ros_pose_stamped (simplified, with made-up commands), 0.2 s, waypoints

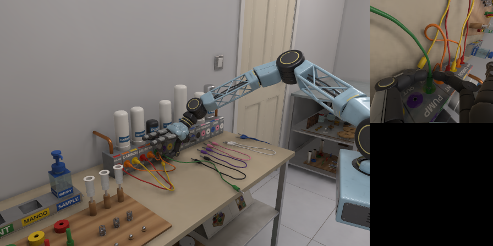R 881 -15 848, 32 65 -69, 18 67 72, 10, tips 0 -21 158, 30 124 157, 0 12 160, -30 124 157. Base. Camera 244 987 1415, 43 -84 -33, -89 -46 0
pose: {position: {x: 0.8807, y: -0.0154, z: 0.8481}, orientation: {x: 0.148, y: 0.907, z: 0.376, w: 0.116}}
gripper: {position: 0.0100}
thumb: {thumb_x: 0.0000, thumb_y: -0.0213, thumb_z: 0.1580}
index: {index_x: 0.0303, index_y: 0.1245, index_z: 0.1567}
middle: {middle_x: 0.0000, middle_y: 0.0121, middle_z: 0.1602}
ring: {ring_x: -0.0303, ring_y: 0.1245, ring_z: 0.1569}
base: {forward: 0.0000, left: 0.0000, turn_left: 0.000}

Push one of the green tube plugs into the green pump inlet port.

pose: {position: {x: 0.8835, y: -0.0163, z: 0.8479}, orientation: {x: 0.148, y: 0.908, z: 0.376, w: 0.116}}
gripper: {position: 0.0000}
thumb: {thumb_x: 0.0000, thumb_y: -0.0123, thumb_z: 0.1540}
index: {index_x: 0.0303, index_y: 0.1215, index_z: 0.1597}
middle: {middle_x: 0.0000, middle_y: 0.0011, middle_z: 0.1532}
ring: {ring_x: -0.0303, ring_y: 0.1205, ring_z: 0.1599}
